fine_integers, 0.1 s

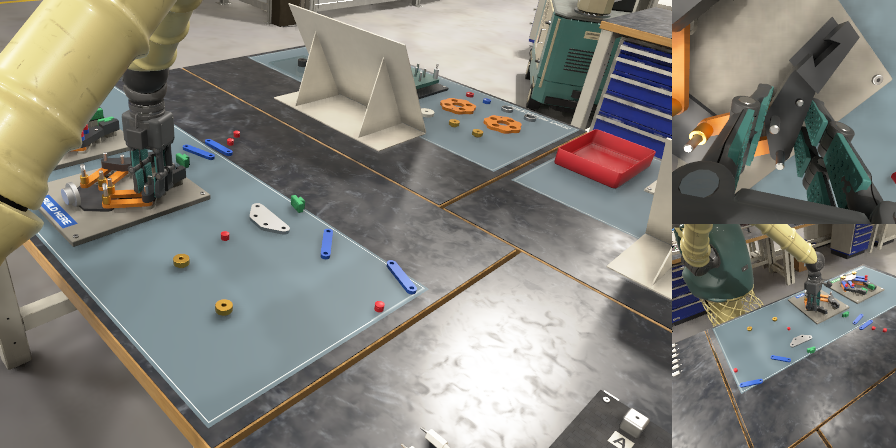R 718 -83 49, 0 0 -100, -1 -100 0, 32. Base. Camera -188 -677 648, 82 19 -54, 28 -95 9
71812,-8332,4859,-31411,182,52,3249,0,0,0

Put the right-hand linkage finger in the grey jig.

71750,-8314,4761,-31348,186,51,4749,-1,6,1
